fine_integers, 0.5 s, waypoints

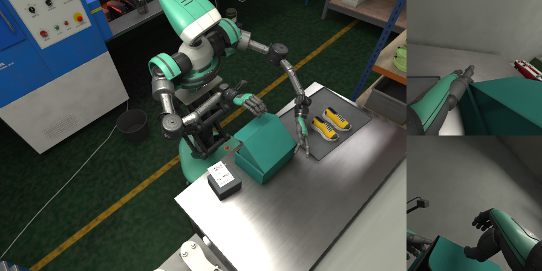R 498 -25 1149, 90 1 -45, 45 -6 89, 52, tips 15 13 124, 21 81 125, 4 80 125, -12 81 122, -28 82 109. L 630 37 981, -17 -81 -56, -99 14 9, 10, tips 55 -104 74, 21 -105 125, 4 -153 102, -18 -145 98, -40 -123 85. Base. Camera 989 -685 2065, -50 34 -79, 66 75 -10
49789,-2521,114865,15884,15125,9944,5220,1502,1327,12414,2067,8055,12537,406,8039,12521,-1235,8131,12153,-2787,8240,10909,62978,3654,98124,15206,-16701,6978,1005,5521,-10388,7431,2095,-10462,12459,424,-15323,10157,-1780,-14453,9772,-3991,-12310,8495,0,0,0

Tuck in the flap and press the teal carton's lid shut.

49668,-87,114807,15219,14749,9762,5229,1512,1299,12416,2065,8073,12538,405,8023,12520,-1239,8133,12149,-2786,8243,10908,62956,3654,98184,15204,-16701,6983,1001,5513,-10393,7428,2099,-10551,12432,419,-15333,10146,-1782,-14423,9745,-4024,-12243,8537,6,10,1
